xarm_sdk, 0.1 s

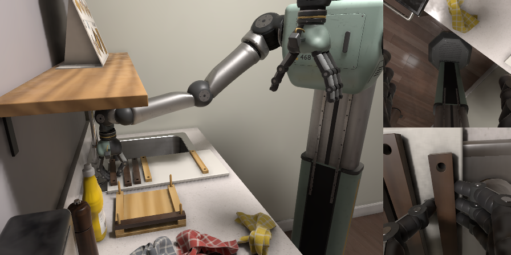R 613 -546 946, 0 1 -100, 88 -47 0, 21, tips 0 -22 145, 23 17 147, 0 17 147, -23 17 147. L 406 62 1327, 0 0 -100, 0 -100 0, 126, tips 0 76 145, 23 -74 147, 0 -74 147, -23 -74 147. Base. Camera 1057 343 1465, -66 -67 -33, -71 70 -1
right.set_servo_cartesian([613.4, -546.3, 945.6, 180.0, -0.4, 61.7])
right.set_gripper_position(144)
right.move_thumb(0.0, -22.0, 145.1)
right.move_index(23.0, 17.0, 146.8)
right.move_middle(0.0, 17.0, 147.2)
right.move_ring(-23.0, 17.1, 147.2)
left.set_servo_cartesian([406.0, 62.5, 1327.0, -179.9, 0.1, 0.0])
left.set_gripper_position(850)
left.move_thumb(0.0, 75.8, 144.9)
left.move_index(23.0, -74.1, 146.5)
left.move_middle(0.0, -74.1, 146.5)
left.move_ring(-23.0, -74.1, 146.5)
base.move(0.0, 0.0, 0.0)

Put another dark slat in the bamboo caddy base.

right.set_servo_cartesian([613.3, -546.3, 945.3, 180.0, -0.4, 61.7])
right.set_gripper_position(42)
right.move_thumb(0.0, -12.0, 142.1)
right.move_index(23.0, 13.7, 146.5)
right.move_middle(0.0, 12.0, 145.2)
right.move_ring(-23.0, 12.1, 145.2)
left.set_servo_cartesian([406.1, 62.3, 1326.9, -179.9, 0.1, 0.0])
base.move(-0.1, 0.2, 0.0)
